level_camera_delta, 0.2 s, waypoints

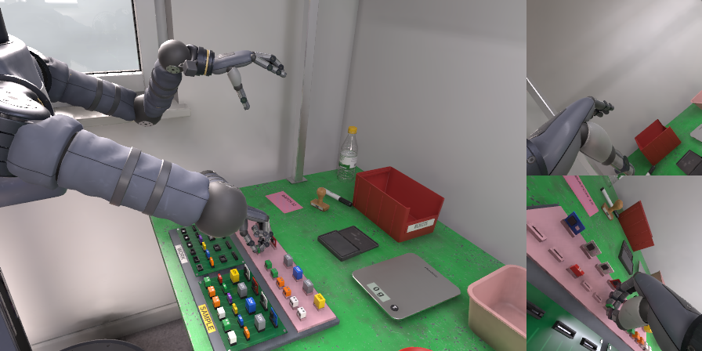R 5 631 796, 20 91 -36, 91 -4 41, 1, tips 15 39 124, 23 55 125, 6 55 125, -10 40 61, -21 39 55. L 8 230 902, 66 74 13, -73 67 -15, 96, tips 15 12 123, 21 -106 124, 4 -106 125, -13 -107 122, -28 -104 102. Base. Camera 1421, 1 46 89, 100 -3 0

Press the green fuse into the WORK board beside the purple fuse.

R500496500500500500499t502512496i499494498m500494497r500500497l500500498 L500500500
